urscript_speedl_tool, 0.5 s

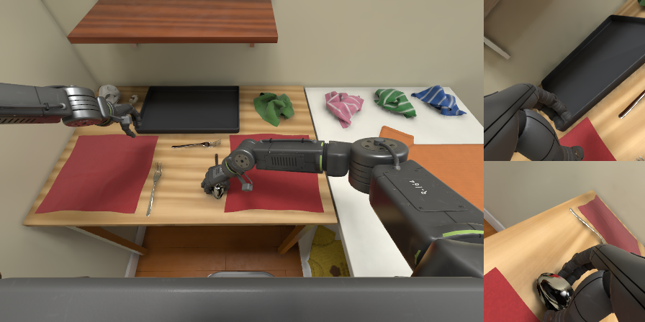R -80 636 293, 0 100 0, -99 0 -10, 40, tips 13 13 104, 20 66 106, 5 65 105, -9 34 56, -18 33 51. L -328 480 424, 0 100 0, 0 0 -100, 32, tips 12 -17 104, 20 -62 106, 5 -62 105, -8 -34 56, -18 -33 50. Base. Head 0 57. Camera 1503, 0 84 54, 100 0 0

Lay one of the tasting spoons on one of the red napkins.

speedl(in_tool([0.000, 0.000, 0.000, 0.00, 0.00, 0.00]), a=5) # right
rq_move(180) # right
set_thumb([0.000, 0.010, 0.000]) # right
set_index([0.000, -0.017, 0.000]) # right
set_middle([0.000, -0.014, 0.000]) # right
set_ring([0.000, 0.000, 0.000]) # right
set_little([0.000, 0.000, 0.000]) # right
speedl(in_tool([0.000, 0.000, 0.000, 0.00, 0.00, 0.00]), a=5) # left
rq_move(154) # left
set_thumb([0.000, 0.000, 0.000]) # left
set_index([0.000, 0.000, 0.000]) # left
set_middle([0.000, 0.000, 0.000]) # left
set_ring([0.000, 0.000, 0.000]) # left
set_little([0.000, 0.000, 0.000]) # left
set_base([0.000, 0.000, 0.000])
set_head([0.00, 0.00])
